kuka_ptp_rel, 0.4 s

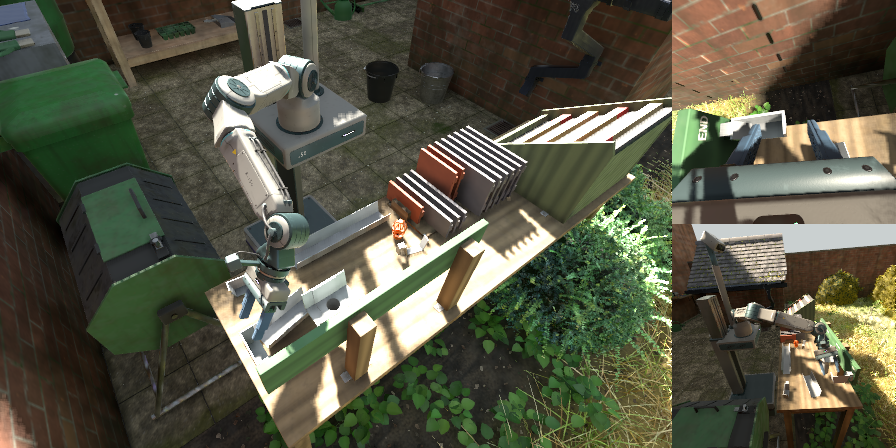R joints -118 -70 -122 68 -99 62 -72, 632 -501 242, 17 -60 -78, -97 3 -24, 60. Torso joints 575. Base. Camera 1015 -572 965, -52 40 -75, 60 80 1

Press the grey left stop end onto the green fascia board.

PTP_REL {A1 8.08, A2 5.19, A3 2.09, A4 13.90, A5 3.03, A6 1.26, A7 3.47}
